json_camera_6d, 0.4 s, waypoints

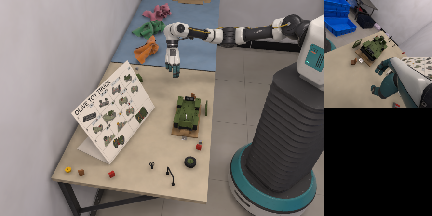R 74 -194 1577, 1 72 70, 3 70 -72, 39, tips 15 19 124, 23 74 125, 6 74 125, -10 40 66, -22 39 60. Base. Camera 1877, -1 -72 -70
{"arm": {"position": [0.074, -0.194, 1.577], "rotation": [0.999, -0.031, 0.016, 0.034, 0.695, -0.718], "gripper": 0.039, "thumb": [0.015, 0.019, 0.124], "index": [0.023, 0.074, 0.125], "middle": [0.006, 0.074, 0.125], "ring": [-0.010, 0.040, 0.066], "little": [-0.022, 0.039, 0.060]}, "base": [0.000, 0.000, 0.000]}

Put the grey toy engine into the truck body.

{"arm": {"position": [0.073, -0.182, 1.591], "rotation": [0.999, -0.034, 0.024, 0.041, 0.699, -0.713], "gripper": 0.039, "thumb": [0.015, 0.019, 0.124], "index": [0.023, 0.074, 0.125], "middle": [0.006, 0.074, 0.125], "ring": [-0.010, 0.040, 0.066], "little": [-0.021, 0.039, 0.060]}, "base": [0.000, 0.000, 0.000]}
